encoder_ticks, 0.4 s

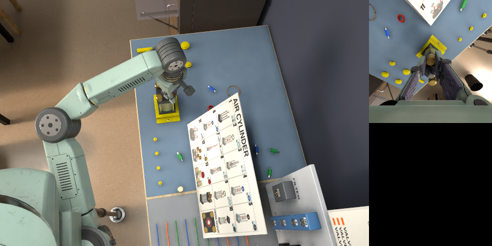R joints -104 107 77 85 73 104 64, 507 458 1001, 0 0 -100, -76 -64 0, 20. Torso joints 617. Base. Camera 466 32 1938, 7 32 -95, 99 -14 2
867,3270,2923,3018,2878,3229,2780,20,617,0,0,2048

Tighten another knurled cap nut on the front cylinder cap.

867,3270,2920,3017,2879,3232,2819,35,617,0,0,2048
